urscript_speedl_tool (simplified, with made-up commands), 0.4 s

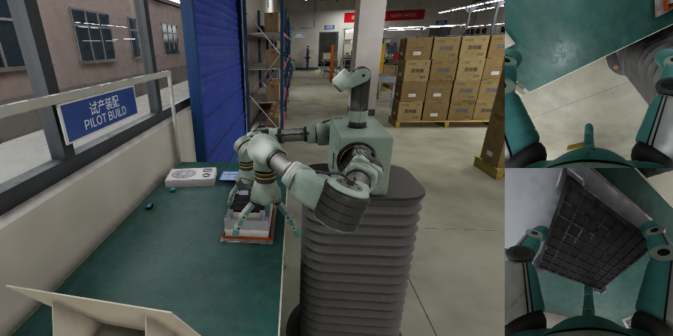R -37 604 1162, 0 100 0, -10 0 -99, 142, tips 0 -72 148, 75 42 144, -73 41 145. L 26 498 799, 1 100 0, 6 0 100, 142, tips 0 99 136, 86 -50 135, -86 -49 136. Base. Camera 1545, -1 36 93, 100 3 0

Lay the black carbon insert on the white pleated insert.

right: speedl(in_tool([-0.001, 0.000, 0.001, 0.00, 0.00, 0.00]), a=5)
right: rq_move(0)
right: set_thumb([0.000, -0.038, -0.009])
right: set_index([0.050, 0.020, -0.024])
right: set_middle([-0.050, 0.019, -0.023])
left: speedl(in_tool([0.000, 0.000, 0.000, 0.00, 0.00, 0.00]), a=5)
left: rq_move(0)
left: set_thumb([0.000, 0.000, 0.000])
left: set_index([0.000, 0.000, 0.000])
left: set_middle([0.000, 0.000, 0.000])
set_base([0.000, 0.000, 0.000])
